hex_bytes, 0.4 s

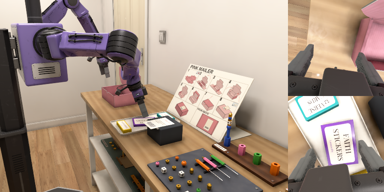R 0 409 1062, 32 95 5, 15 0 -99, 94. L -272 333 1575, 16 98 9, 47 0 -88, 94. Base. Camera 474, 0 30 95, 100 0 0

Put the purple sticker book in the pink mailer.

7FD81080D7F0801804000800800800800800800000800800800
